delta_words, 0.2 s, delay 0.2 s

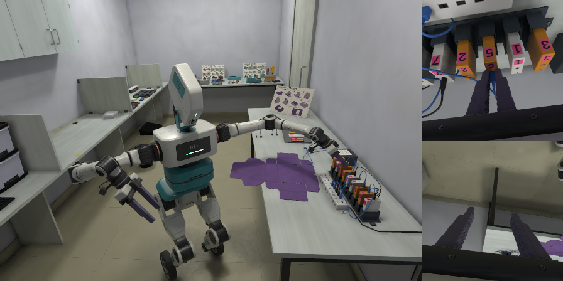R -263 647 786, 57 82 -4, 7 0 100, 70. L 719 731 1233, 68 73 -7, 9 1 100, 11. Base. Camera 860, -2 40 91, 100 6 0

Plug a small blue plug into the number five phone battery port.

R right 0 L up 1 open 15 B500500500
